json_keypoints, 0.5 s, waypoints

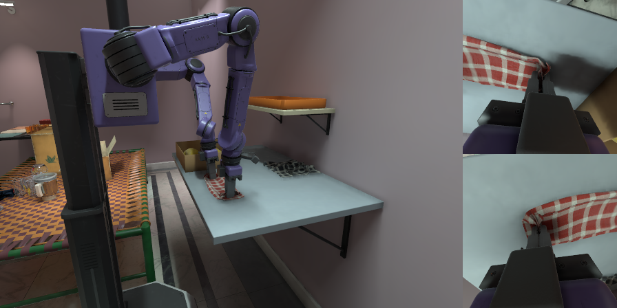R 359 -121 816, 0 13 -99, 0 99 13, 5. L 356 81 817, 8 -4 -100, -1 100 -4, 11. Base. Camera 57 -903 1191, 36 90 -26, 93 -37 -1
{"right": {"points": [358.6, -136.2, 935.1, 358.9, -133.1, 814.5, 358.8, -108.0, 817.8]}, "left": {"points": [345.7, 85.7, 936.6, 355.7, 96.6, 816.5, 355.8, 65.9, 817.7]}, "base": [0.0, 0.0, 0.000]}

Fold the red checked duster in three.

{"right": {"points": [359.8, -137.2, 934.4, 359.9, -131.3, 813.7, 359.9, -104.7, 818.0]}, "left": {"points": [346.2, 85.3, 934.5, 356.0, 94.0, 814.6, 356.1, 68.4, 815.5]}}
